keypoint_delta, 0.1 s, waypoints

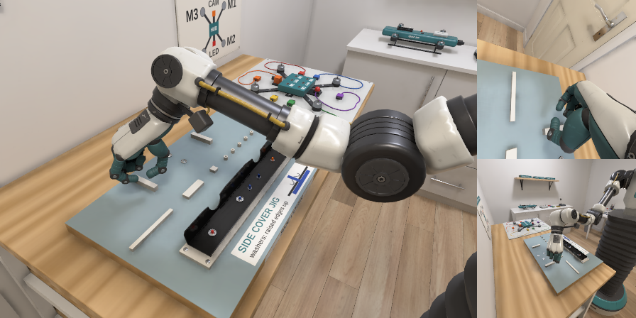R -164 387 435, -3 100 8, -90 1 -44, 5, tips 17 33 106, 18 62 108, 7 43 74, -10 40 65, -22 39 59. Base. Camera 459, 2 61 80, 100 -4 0

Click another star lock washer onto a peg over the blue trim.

R500500500504500503496501500t500499500i500500500m500500500r500500500l500500500 B502381536
